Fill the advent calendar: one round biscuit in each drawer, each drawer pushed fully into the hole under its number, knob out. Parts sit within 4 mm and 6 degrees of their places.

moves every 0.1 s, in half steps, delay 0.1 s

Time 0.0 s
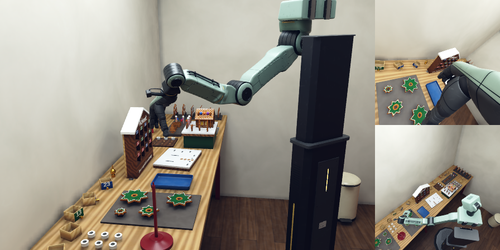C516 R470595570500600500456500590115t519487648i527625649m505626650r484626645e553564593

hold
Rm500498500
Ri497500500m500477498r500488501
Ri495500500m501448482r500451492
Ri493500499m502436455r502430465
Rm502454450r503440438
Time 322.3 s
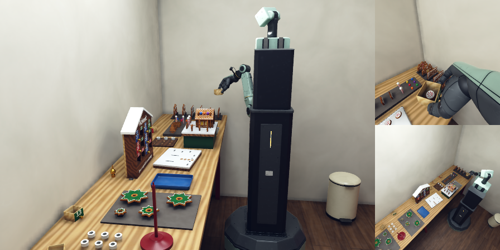C516 R566617910445581483471500596034t520520649i520591650m508554576r487551567e623646849

B473500497
B461500495
B454500494
B452500494
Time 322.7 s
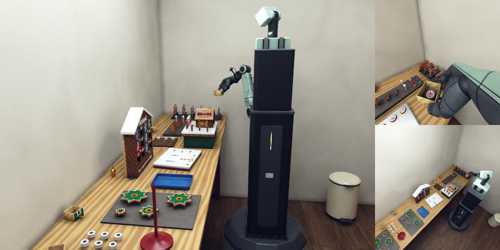C516 R565618900444581483471501596034t520520649i520591650m508554576r487551567e622646838

B455500494
B463500495
B475500496
B489500498
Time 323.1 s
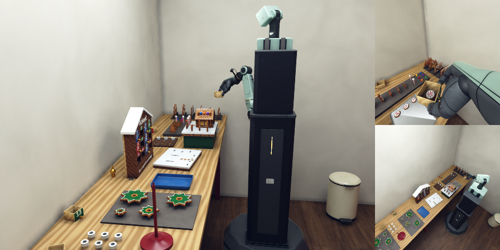C516 R564617881444582484473500596034t520520649i520591650m508554576r487551567e620646818

B498500505
B501500515
B501500527
R497498495 B500500537
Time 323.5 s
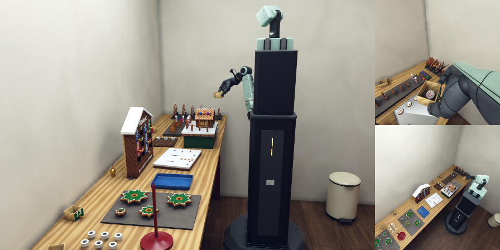C516 R562617878444581483472500596034t520520649i520591650m508554576r487551567e618646816

B500500545
R499498498 B500500551
R500500502 B500500556
B500500560
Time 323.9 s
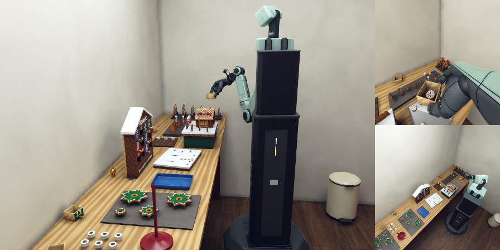C516 R545617867447581476459500591034t520520649i520591650m508554576r487551567e609646814

R499500498 B500500561
Rt503519497m500500499r500501500 B500500560
B500500556
B500500551
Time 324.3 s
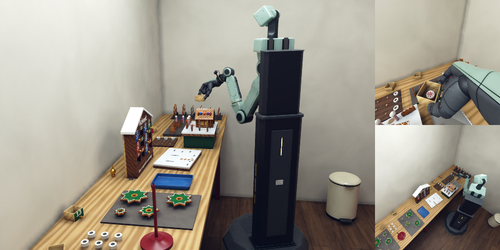C516 R524617849453581467443500582034t520520649i520591650m508554576r487551567e597646809

B500500545
B500500537
B500500527
R501498502 B500500516
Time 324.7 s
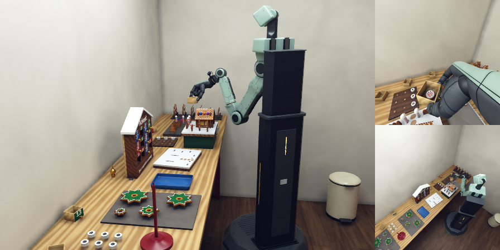C516 R510617834458582460432500573034t521520649i520591650m508554575r487552567e588646804

R503498505
R503500503
hold
hold
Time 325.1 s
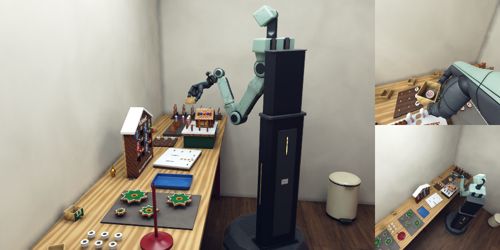C516 R508617831459581459430500571034t521520649i520591650m508554575r487552567e587646803

R499500498
R498502493500502500500
R496504484500504500500
R489506469500506500500
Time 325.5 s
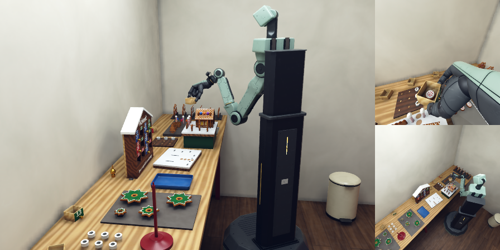C516 R508618830459581459430500571034t521520649i520591650m508554575r487552567e587646802

R483510453500508500500
R476516437500514500500
R472518423500516500500
R469518416500516500500t501520497
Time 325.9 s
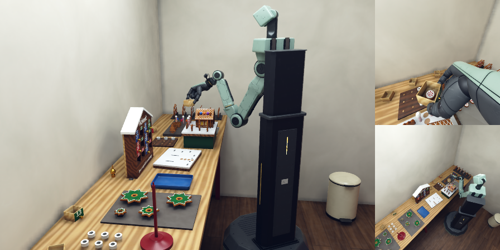C516 R504620820456581462436500576034t521520649i520591650m508554575r487552567e586649794

R468518414500518500500
R468516414500518500500
R469516416500516500500
R469516416500516500500
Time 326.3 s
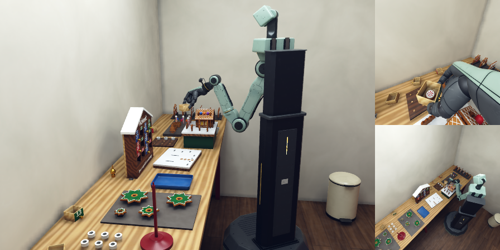C516 R497624802451582469447500585033t521520649i520592650m508554575r487552567e586652779

R469514416500518500500
R468512414500518502500
R467510409500518502500
R463510407498518500500
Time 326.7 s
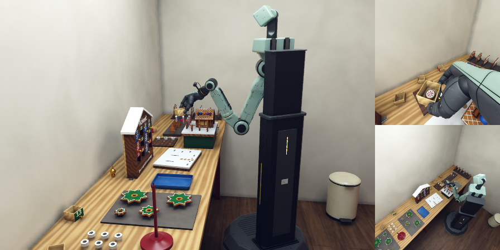C516 R489627783447581476459500591033t521520649i520592650m508554575r487552567e585653767

R462508404498520500500
R463506400500520500500
R463504398500520500500
R463504400500520500500t500519497i502481497
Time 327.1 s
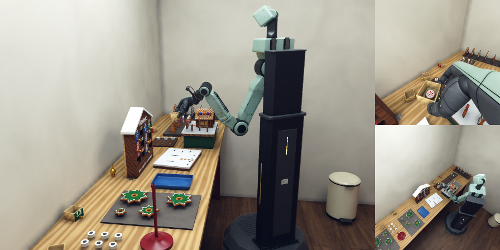C516 R481629761444581485474500597033t521520649i520592650m508554575r487552567e579650755

R463508400500520500500
R464516403498520500500
R469530408498518500500
R473542417500516500500
